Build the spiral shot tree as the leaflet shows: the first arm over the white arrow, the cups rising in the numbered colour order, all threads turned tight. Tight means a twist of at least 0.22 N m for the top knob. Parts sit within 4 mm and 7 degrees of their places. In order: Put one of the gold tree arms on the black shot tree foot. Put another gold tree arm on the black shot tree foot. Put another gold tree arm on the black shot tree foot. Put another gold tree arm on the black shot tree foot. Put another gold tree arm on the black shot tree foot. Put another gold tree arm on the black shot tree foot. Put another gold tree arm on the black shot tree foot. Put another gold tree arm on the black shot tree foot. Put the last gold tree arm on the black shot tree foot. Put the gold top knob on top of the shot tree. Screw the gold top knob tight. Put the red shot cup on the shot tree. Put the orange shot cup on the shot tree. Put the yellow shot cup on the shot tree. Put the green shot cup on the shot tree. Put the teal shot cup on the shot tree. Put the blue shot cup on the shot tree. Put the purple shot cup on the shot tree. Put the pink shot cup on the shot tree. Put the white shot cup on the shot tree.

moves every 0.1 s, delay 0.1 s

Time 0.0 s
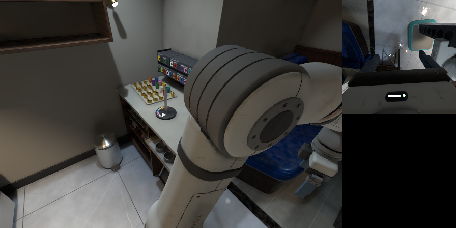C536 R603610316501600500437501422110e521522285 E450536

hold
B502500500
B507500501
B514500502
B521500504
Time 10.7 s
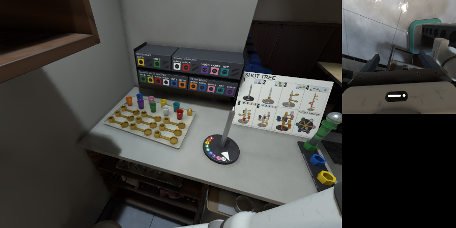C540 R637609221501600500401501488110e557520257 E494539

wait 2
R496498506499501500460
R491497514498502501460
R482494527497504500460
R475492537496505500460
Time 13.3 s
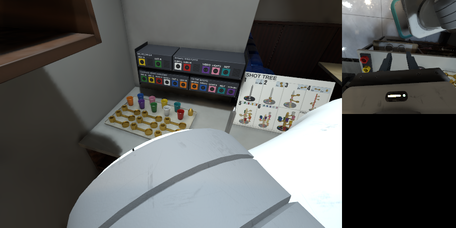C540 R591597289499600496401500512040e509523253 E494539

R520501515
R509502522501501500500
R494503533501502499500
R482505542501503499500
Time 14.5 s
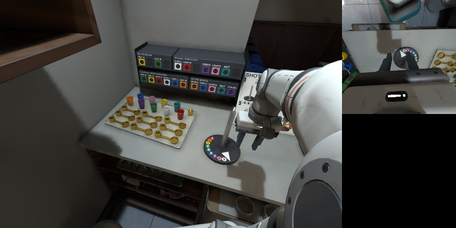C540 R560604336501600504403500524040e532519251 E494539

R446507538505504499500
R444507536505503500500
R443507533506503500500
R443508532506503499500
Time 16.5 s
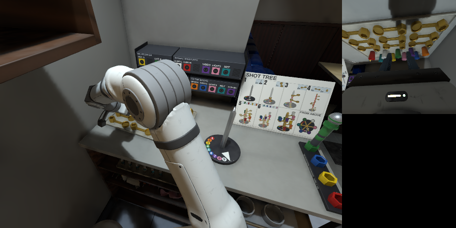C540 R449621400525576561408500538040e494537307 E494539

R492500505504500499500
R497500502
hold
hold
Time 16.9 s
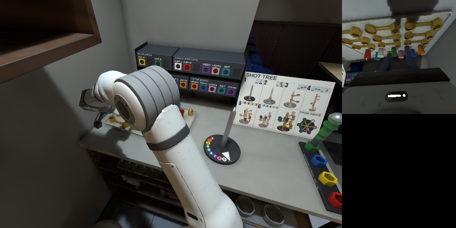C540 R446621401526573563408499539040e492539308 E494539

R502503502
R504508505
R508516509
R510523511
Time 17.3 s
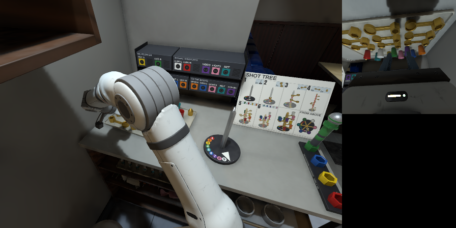C540 R448624403526573563408499539040e492540309 E494539

R510529511
R508533510
R505534506
R502534502
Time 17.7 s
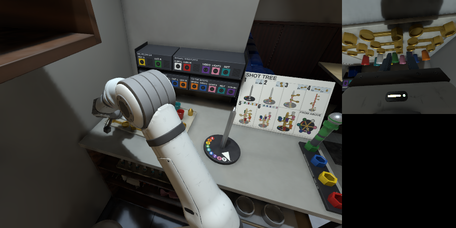C540 R451637407526573563408499539040e489544315 E494539

R500528499
R500522499
R500514500
R500509500
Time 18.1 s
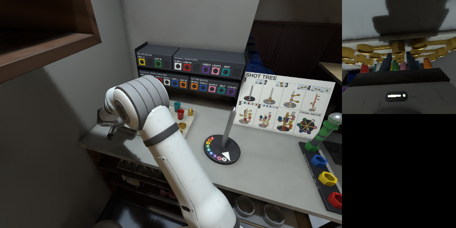C540 R451647407526573563408499538040e487548317 E494539

R500505500
hold
hold
R500499500500500499460
hold
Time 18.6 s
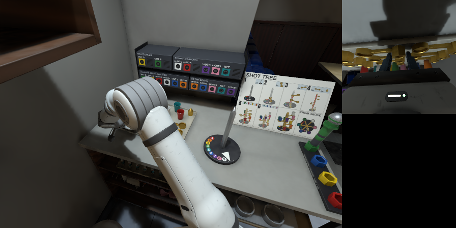C540 R451648408526573563408499538040e486549318 E494539

R500499500500500500500
hold
hold
hold
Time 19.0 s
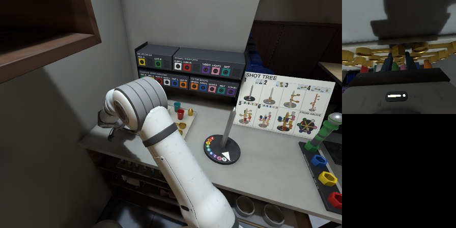C540 R451648408526573563408500538033e486549318 E494539

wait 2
R500494500
R500485499
R502471499500501500500
R507461498500502500500
R519455495500505500500
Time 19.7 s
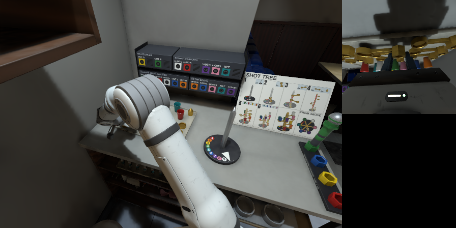C540 R452640407526573563408500539033e490544315 E494539

R532456491500508500500
R544458489500511500500
R552462487500513499500
R555464485500514499500
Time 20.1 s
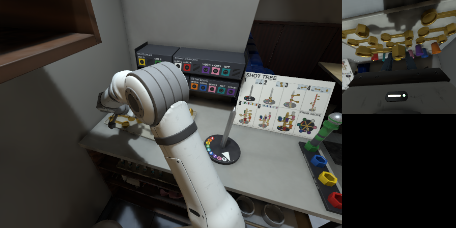C540 R466622404533573559413499550033e501534307 E494539

R557465484500514499500
R558466484500515500500
R559467484500515500500
R558467483500514499500
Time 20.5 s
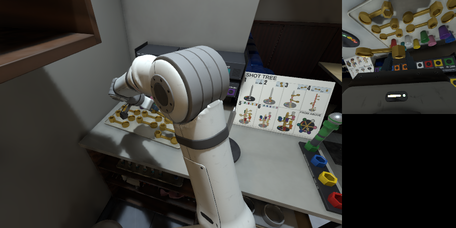C540 R489608397545573552425499566033e514526298 E494539

R558467483500514499500
R559468482500514499500
R559470482500514500500
R559470482500514500500
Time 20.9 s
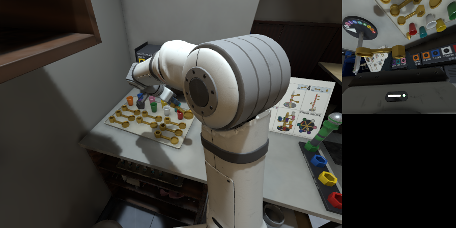C540 R511597391553573543437499578033e522522291 E494539

R559470481500514499500
R560472480499515499500
R560474480499515499500
R561477480500516499500
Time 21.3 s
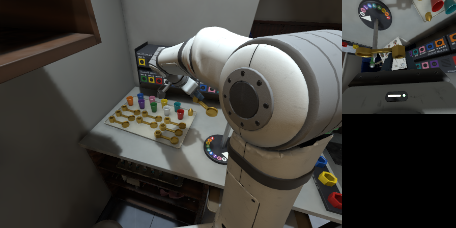C540 R535585383560573532454499589033e531519281 E494539

R561482480500515499500
R555490482500512500500
R545499485500509500500
R531504490
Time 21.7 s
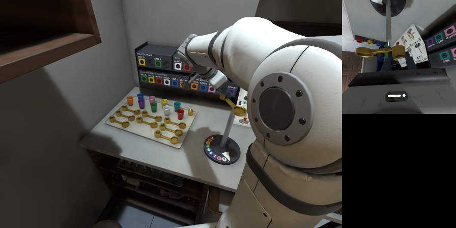C540 R561578374565573518474499597033e536518273 E494539

R519505495500502499500
R509504498
hold
hold
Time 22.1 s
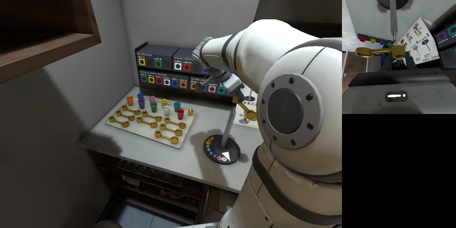C540 R569580372566573516477499597033e536518272 E494539

hold
R498500496
R496501493
R496506493
R498512496
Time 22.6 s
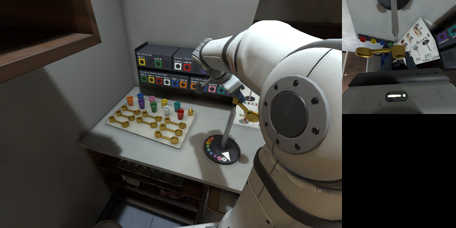C540 R568580370567573516477499597033e536518271 E494539

R500516499
R500517500
R500518500
R500518500
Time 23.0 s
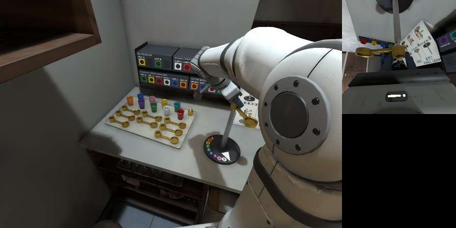C540 R567587370567573516477499597033e536518272 E494539

R500517499
R500518500
R500524500
R500530500
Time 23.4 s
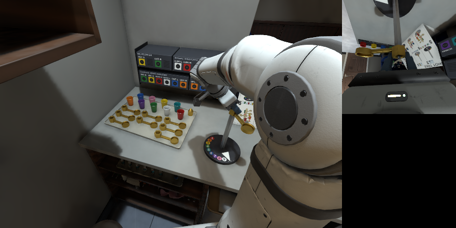C540 R567593370567573516477499597033e536518274 E494539

R500538500
R500544500
R500547500
R500547500500499500500
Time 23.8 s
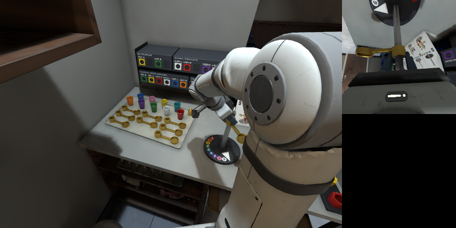C540 R567611370567573516477499597033e535519284 E494539

R500547500
R500547500
R500547500
R500544500
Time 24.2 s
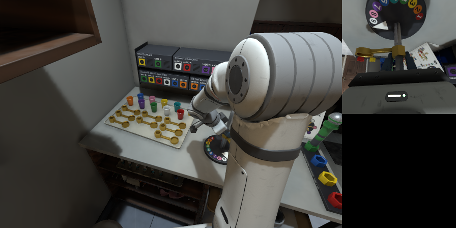C540 R567631370567573517476499597033e534523298 E494539

R500536500
R500527500
R500517499
R500509499
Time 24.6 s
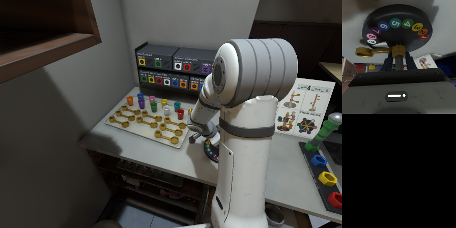C540 R567644370567573517476499597033e533526306 E494539

R500504500
R500501500
hold
hold
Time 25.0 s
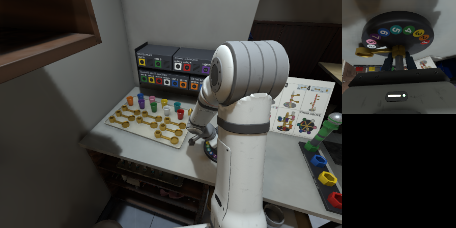C540 R567646370567573516476500597033e533527309 E494539

R500500500500500500500
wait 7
R500500500500500500511
hold
hold
hold
hold
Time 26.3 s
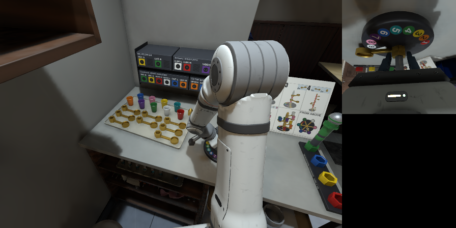C540 R567646370567573516476500597044e533527308 E494539

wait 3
R496496499
R491491498
R482482497
R472476498
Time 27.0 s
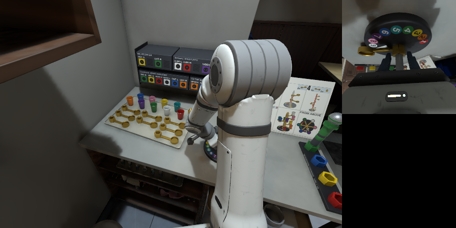C540 R563643369567573516476500597044e531526305 E494539

R460473502501501499500
R449474507501502498500
R442478513500502498500
R439482517500502498500
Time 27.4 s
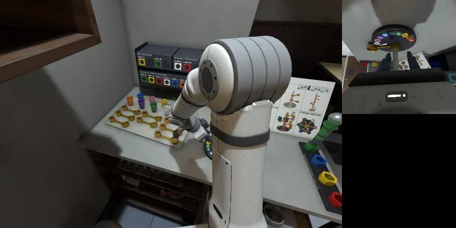C540 R544632372568571516478499598044e525525301 E494539

R439485519500502499500
R438486518500502500500
R438487518500502501500
R437490519500502502500
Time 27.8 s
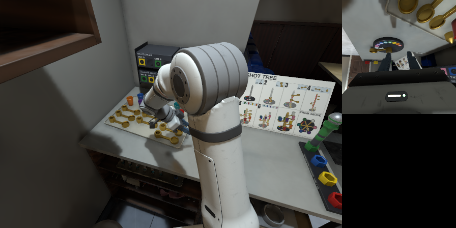C540 R518625379569571514481499598044e514529306 E494539

R437496520500502502500
R438502519500502501500
R445510518500503501500
R455518517500503501500
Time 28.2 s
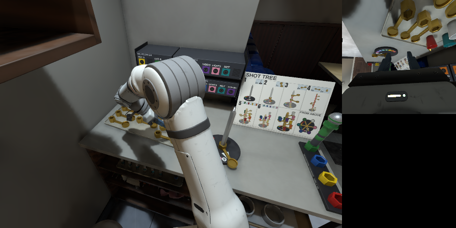C540 R492626386568572511484499599044e500539315 E494539

R471526514500502501500
R484530509500502501500
R496526505
R502519503
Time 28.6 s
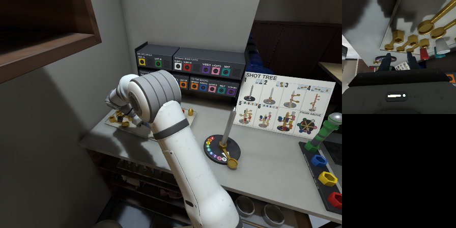C540 R484637391568573509488499599044e493548322 E494539

R503510501
hold
hold
hold
R504505500
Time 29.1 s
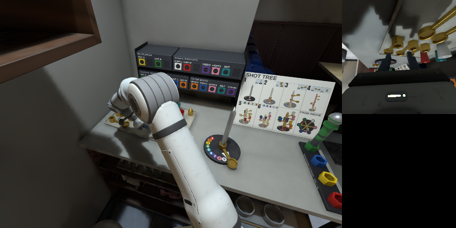C540 R485639391568573509487499599044e493549323 E494539

R507511500
R507518499
R504521499
R502518499
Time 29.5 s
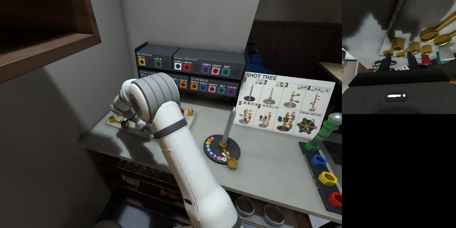C540 R487645391568573509487499599044e492550325 E494539

R501512500
R500506500
hold
hold
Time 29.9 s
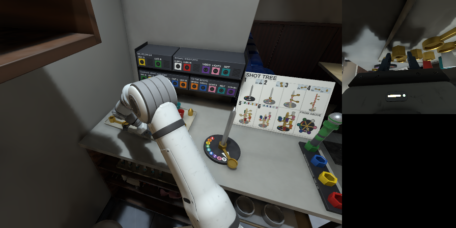C540 R487649391568573509487499599044e492552326 E494539

R500499500500500500460
R500499500500500500460
R500500500500500500460
hold
R500500500500500500465
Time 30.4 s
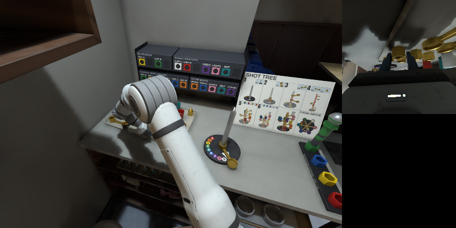C540 R487649391568573509487499599034e492552326 E494539

hold
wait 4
R500493500
R500484500
R502469499
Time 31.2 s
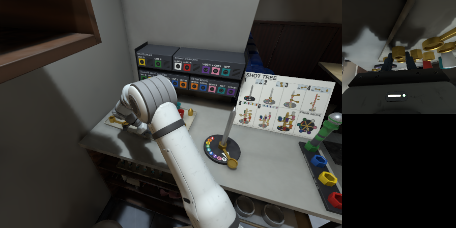C540 R487647391568573509487499599033e493550325 E494539

R506457498
R515446495500499500500
R524442492
R532441490500498500500
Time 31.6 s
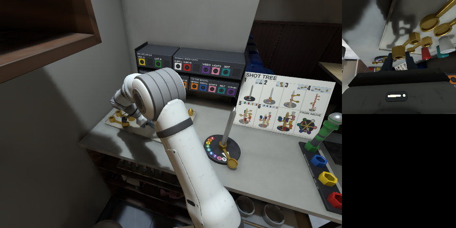C540 R491629390567573510486499599033e501540317 E494539

R536444489
R539446488500498499500
R541448488500498499500
R542449487500498499500
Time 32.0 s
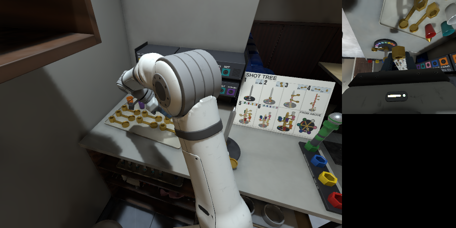C540 R504609386567573512484499599033e511530307 E494539

R543450487
R545452486499499499500
R548456486
R552464485500499500500
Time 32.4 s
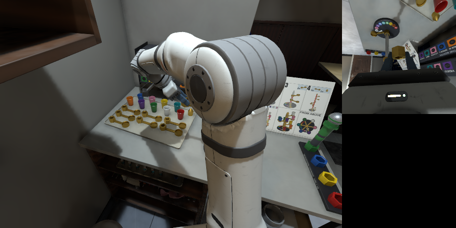C540 R523588380567573513482499598033e523522293 E494539

R557475485500499500500
R562488486500498499500
R563498487500498499500
R555506488500498500500
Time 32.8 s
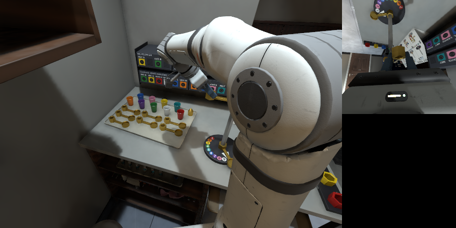C540 R549577373567573515479500598033e534518276 E494539

R544511490
R530511493
R518509496
R508505498
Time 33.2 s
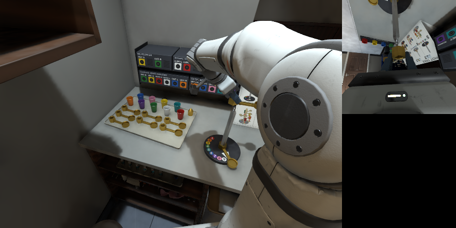C540 R566581369566573515478500597033e536518271 E494539

hold
hold
hold
R500504501
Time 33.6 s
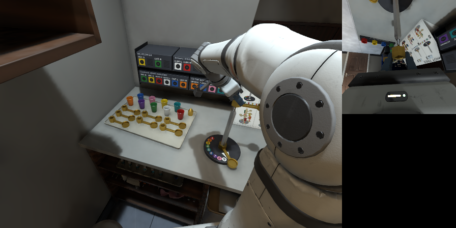C540 R567582369566573515478500597033e536518271 E494539

R500510501500499499500
R500514501
R500516500
R500517500
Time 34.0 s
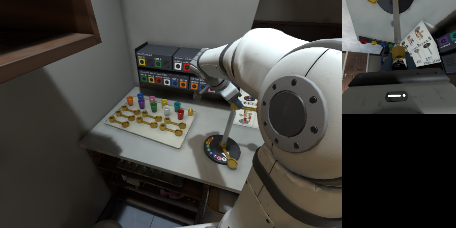C540 R567586370567572516477500597033e536518272 E494539

R500518500
R500518500
R500520500
R501527500
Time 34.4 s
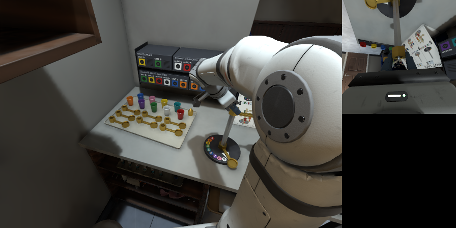C540 R567595370567573516477500597033e536518275 E494539

R500535500
R500542501
R500546501
R500547500
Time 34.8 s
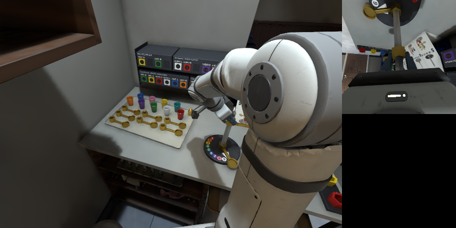C540 R567612370567572516477500597033e535519284 E494539

R500547500
R500547500
R500545500
R500538500
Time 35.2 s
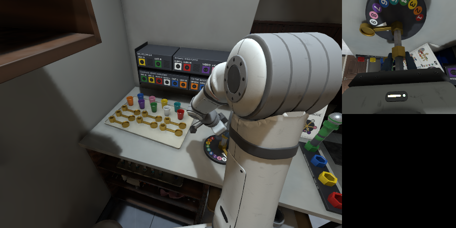C540 R567631370567572516477500597033e534523296 E494539

R500529500
R500518500
R500510500
R500504500
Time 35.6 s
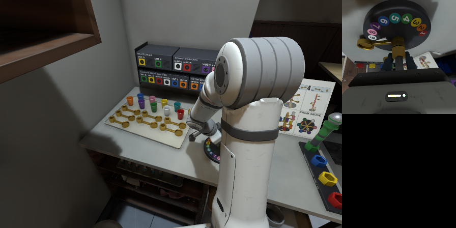C540 R567640370567573516477500597033e533525303 E494539

hold
hold
R500500500500500500500
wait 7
R500500500500500500511
hold
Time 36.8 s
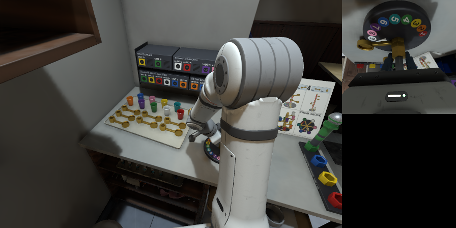C540 R567640370567573516477499597033e533525303 E494539

hold
hold
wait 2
R496496499
R491492499
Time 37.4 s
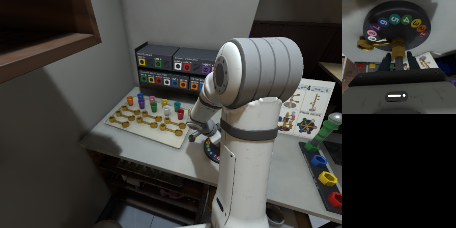C540 R567640370567573516477499597044e533525303 E494539

R482484498500499500500
R473479499500498500500
R461477505500494500500
R451480513500490501500
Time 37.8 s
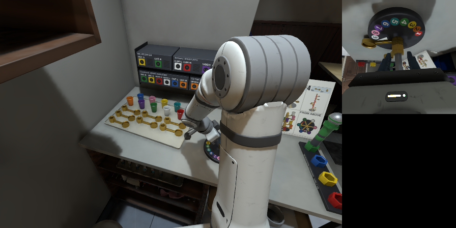C540 R560634369567572517476499597044e531523298 E494539

R444485521500486501500
R441489525500484500500
R439493528499483500500
R438494528499483501500
